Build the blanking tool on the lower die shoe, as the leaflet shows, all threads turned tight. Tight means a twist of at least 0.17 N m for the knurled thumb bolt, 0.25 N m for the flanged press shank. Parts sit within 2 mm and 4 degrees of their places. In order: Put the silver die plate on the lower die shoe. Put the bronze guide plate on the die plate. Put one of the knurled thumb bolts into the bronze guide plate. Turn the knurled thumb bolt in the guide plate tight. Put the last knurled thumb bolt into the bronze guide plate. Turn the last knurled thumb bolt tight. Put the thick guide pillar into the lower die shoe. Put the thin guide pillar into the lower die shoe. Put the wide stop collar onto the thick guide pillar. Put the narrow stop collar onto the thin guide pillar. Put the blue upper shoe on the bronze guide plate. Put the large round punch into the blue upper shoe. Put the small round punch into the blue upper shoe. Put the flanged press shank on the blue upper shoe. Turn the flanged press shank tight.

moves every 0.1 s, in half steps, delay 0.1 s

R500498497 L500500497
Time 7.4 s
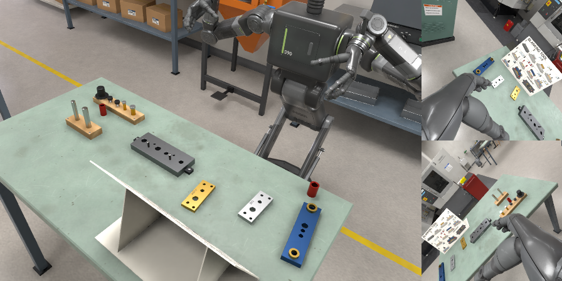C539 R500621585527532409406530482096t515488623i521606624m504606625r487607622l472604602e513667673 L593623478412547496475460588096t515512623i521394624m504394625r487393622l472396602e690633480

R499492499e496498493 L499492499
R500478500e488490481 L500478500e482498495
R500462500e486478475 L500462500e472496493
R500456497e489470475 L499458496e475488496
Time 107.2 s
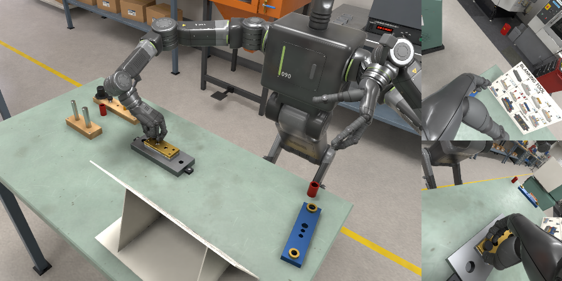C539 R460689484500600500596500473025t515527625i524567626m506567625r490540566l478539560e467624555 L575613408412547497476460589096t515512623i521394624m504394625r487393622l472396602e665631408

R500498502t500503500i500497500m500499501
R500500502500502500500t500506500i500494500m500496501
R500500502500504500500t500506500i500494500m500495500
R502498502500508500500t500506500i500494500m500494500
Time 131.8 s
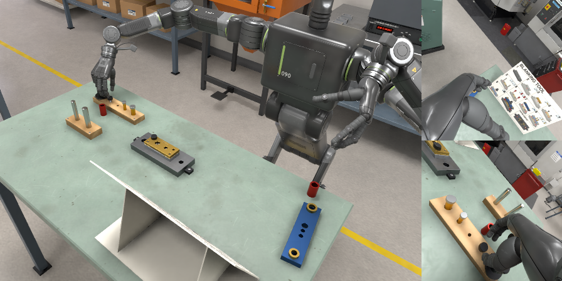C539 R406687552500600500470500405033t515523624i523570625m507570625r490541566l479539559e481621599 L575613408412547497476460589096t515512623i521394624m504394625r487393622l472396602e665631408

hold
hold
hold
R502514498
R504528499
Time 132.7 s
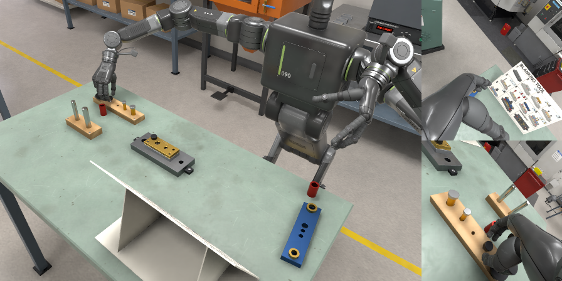C539 R406692552500600500470500405033t515523624i523570625m507570625r490541566l479539559e480621598 L575613408412547497476460589096t515512623i521394624m504394625r487393622l472396602e665631408

hold
R502498500t500503500i500499501m500497500
Rt500505500i500497501m500495500
Rt500505500i500496500m500495500
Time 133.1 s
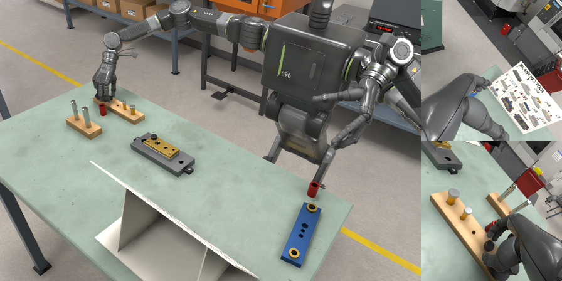C539 R406693552500600500470500405030t515524624i523570625m507569625r490541566l479539559e480621598 L575613408412547497476460589096t515512623i521394624m504394625r487393622l472396602e665631408

Rt500505500i500494500m500495500
Rt500504500i500494500m500495500
Rt500504500i500495500m500495500
Rt500502500i500494500m500499500
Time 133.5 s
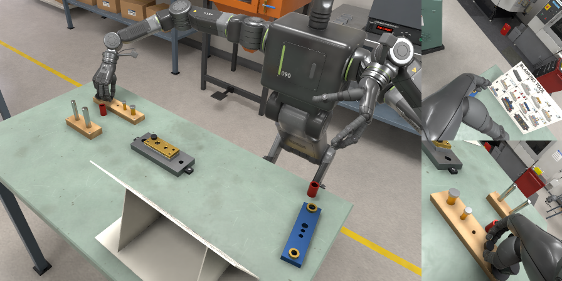C539 R406693552500600500470500405019t515530625i523563626m507563626r490541566l479539559e480621598 L575613408412547497476460589096t515512623i521394624m504394625r487393622l472396602e665631408

Rt500499500i500494500
Ri500496500
Rt501508498i500498499m500495499r500500499
Rt502515496i499496498m499493498r500500497l500500497
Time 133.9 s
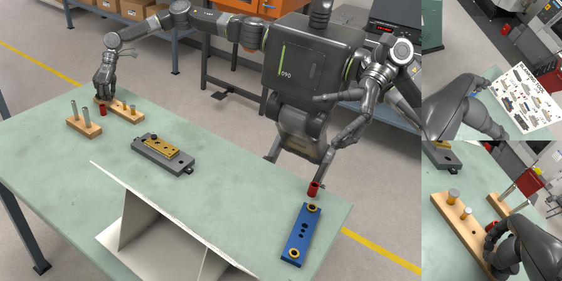C539 R406693552500600500470500405018t515528625i524559626m507562626r490541566l479539559e480621598 L575613408412547497476460589096t515512623i521394624m504394625r487393622l472396602e665631408

Ri499497498
R500492498i499495498m499493497r500500497l501500497
R500470498t501512497i499494498m500493497r500500497l501501498
R503444497500498500500l501501498
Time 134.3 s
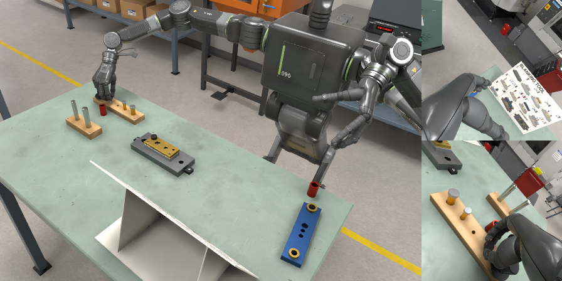C539 R406692552500600500470500405015t516531624i524560625m506561626r490541563l479539556e480621598 L575613408412547497476460589096t515512623i521394624m504394625r487393622l472396602e665631408

R509424488500492500500r500500497l500500498
R513416478500482500500t500513496i499494498l500500498
R517442469500472498500r500501497l500500498
R521474460500464498500t500514496i499493498m500492497l500501498
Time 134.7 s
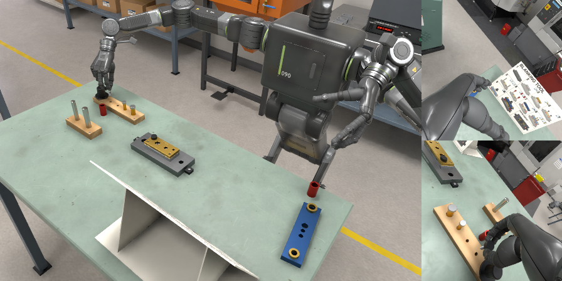C539 R408677549499600500479500402015t515531624i524560625m506561626r490540560l479540553e482620600 L575613408412547497476460589096t515512623i521394624m504394625r487393622l472396602e665631408

R522494456500462500500t501515495m500491496r500501497l500501498
R522498456500462500500r500501498
R524498456500462500500t501516495i499493497l500501499e479490467
R524496458500462500500r500501499e479488465
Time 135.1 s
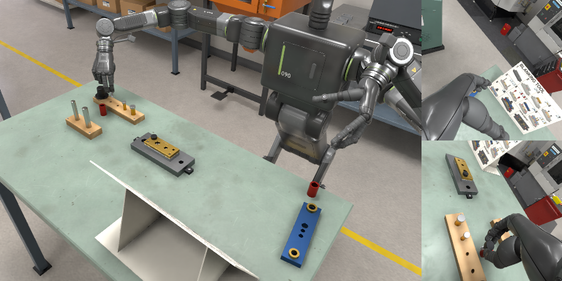C539 R412676542500600500503500400014t515532624i524560625m507561626r490542557l478541551e478619594 L575613408412547497476460589096t515512623i521394624m504394625r487393622l472396602e665631408

R524496458500462500500e480490463
R524498458500462498500t501517495i498493498e480494463
R524498456500462498500e482496461
R524496458500462500500e484496462
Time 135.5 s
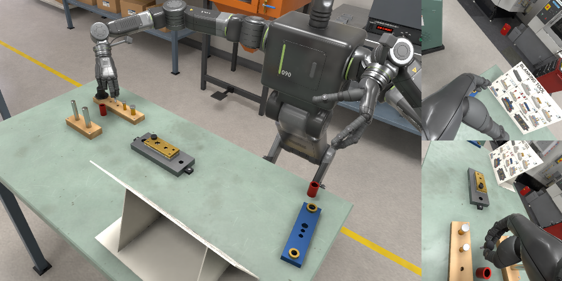C539 R417676532500600500534500406014t515532624i524560625m507561626r490542556l478542551e474617587 L575613408412547497476460589096t515512623i521394624m504394625r487393622l472396602e666631408

R524496458500462500500e485494460
R524496458500462500500
R526496457500462500500
R524496456500464500500
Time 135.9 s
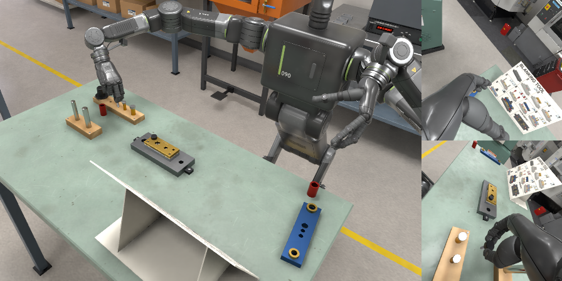C539 R421676524500600500556500417014t515532624i524560625m507561626r490542556l478542551e470616578 L575613408412547497476460589096t515512623i521394624m504394625r487393622l472396602e665631408

R524496458500464500500
R526498459500462500500
R526496459500462500500
R528496459500462500500
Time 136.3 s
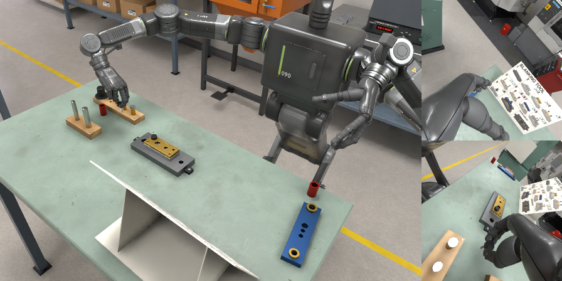C539 R427676514500600500579500438014t515532624i524560625m507561626r490543556l478542551e468616568 L575613408412547497476460589096t515512623i521394624m504394625r487393622l472396602e665631408

R531498462500462500500e492490455
R533498462500462500500e497492458
R535496465500462500500i499492497m499490495e500496465
R539496466500462500500e499498469
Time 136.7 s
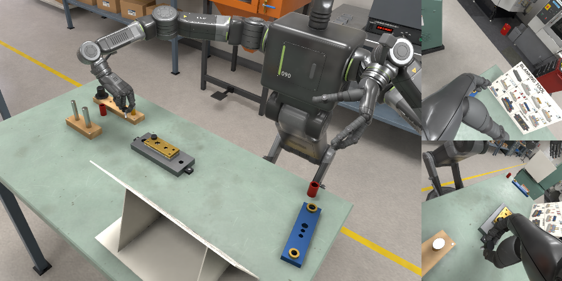C539 R433676506500600500593500463014t515532624i524560625m507561626r490542556l478542551e467615559 L575613408412547497476460589096t515512623i521394624m504394625r487393622l472396602e665631408

R540496466500462500500e499496469
R542496467500462500500e499496469
R544496467500462500500e500492471
R544496467500462500500
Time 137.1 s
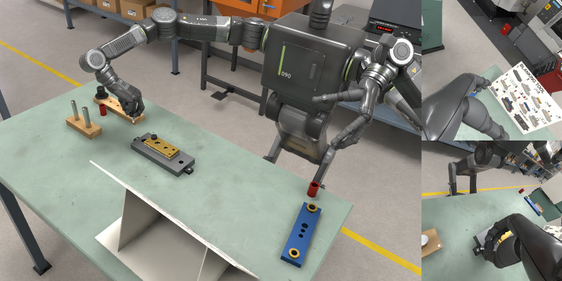C539 R440675499500600500599500487014t515531624i524559625m506561625r490543556l478542551e467614552 L575613408412547497476460589096t515512623i521394624m504394625r487393622l472396602e665631408

R544496469500464500500
R546498467500462500500
R546498469500462500500
R546496469500462500500
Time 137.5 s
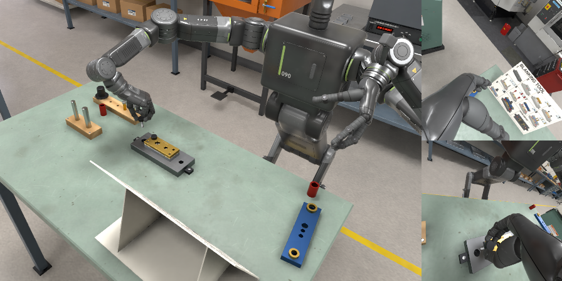C539 R449675492500600500599500515014t515531624i524559625m506561625r490542556l478542551e467613546 L575613408412547497476460589096t515512623i521394624m504394625r487393622l472396602e665631408

R546496469500462500500
R544496467500464500500e509490459
R546498467500462498500
R546496469500462500500
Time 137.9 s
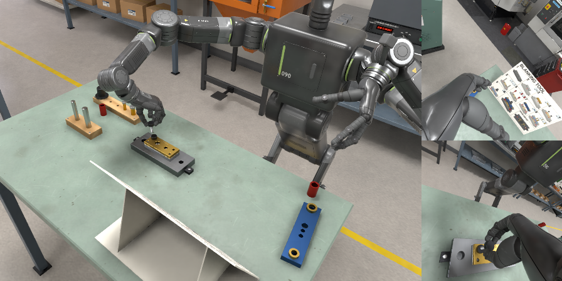C539 R459675484500600500589500545014t515531624i524559625m506561625r490542556l478542551e468612539 L575613408412547497476460589096t515512623i521394624m504394625r487393622l472396602e665631408

R545498471500462500500
R544496469498462500500
R544498469500462500500
R544498469500464500500e516488456
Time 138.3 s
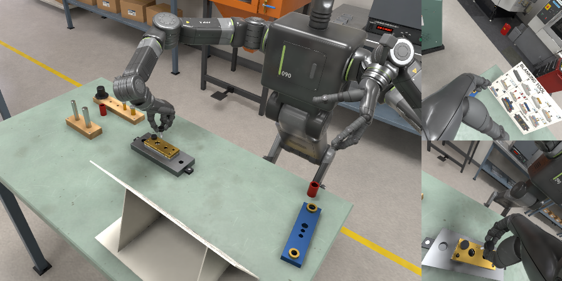C539 R468675478500600500575500566014t515531624i524559625m506561625r490542556l478542551e470612531 L575613408412547497476460588096t515512623i521394624m504394625r487393622l472396602e665631408

R546498467500462500500e516492454
R543498471500464500500e516498458
R531512480500474500500e513502470
R517524489498486500500
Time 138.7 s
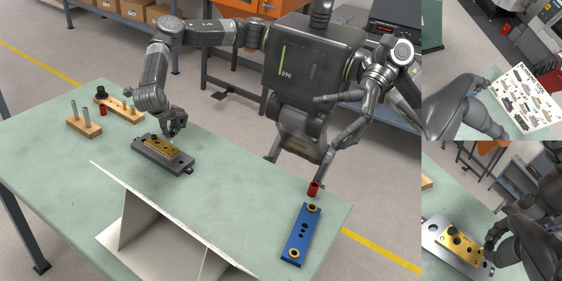C539 R478675471500600500553500585014t515531624i524559625m506561625r490543556l478542551e473611521 L575613408412547497476460588096t515512623i521394624m504394625r487393622l472396602e665631408

R507520497
R502506502500498500500
hold
hold
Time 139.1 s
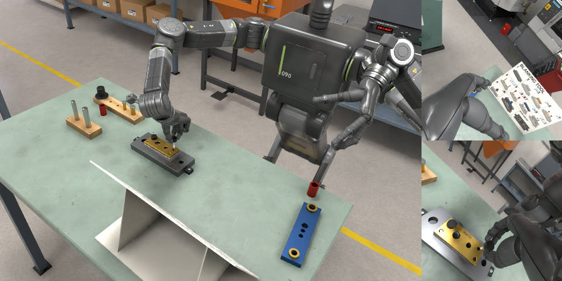C539 R479679470500600500549500587014t515531624i524559625m506561625r490543556l478542551e474612519 L575613408412547497476460588096t515512623i521394624m504394625r487393622l472396602e665631408

hold
hold
R499498504
R499498506
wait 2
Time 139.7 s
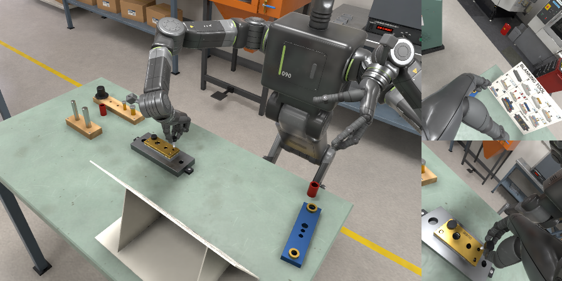C539 R479679470500600500549500587014t515531624i524559625m506561625r490543556l478542551e474612519 L575613408412547497476460588096t515512623i521394624m504394625r487393622l472396602e665631408

hold
R500498502
R498502502
R496506499
R498508500
R500510502
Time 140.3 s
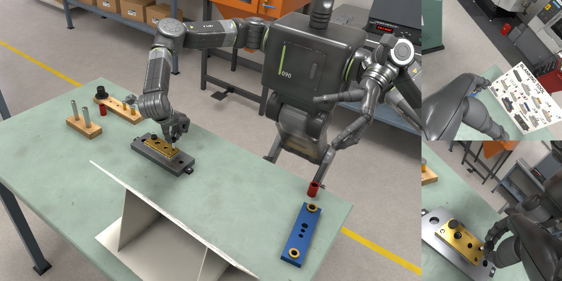C539 R478680470500600500549500587014t515531624i524559625m506561625r490543556l478542551e474612519 L575613408412547497476460588096t515512623i521394624m504394625r487393622l472396602e665631408

R502510502
R500508502
R500508502
R502510502
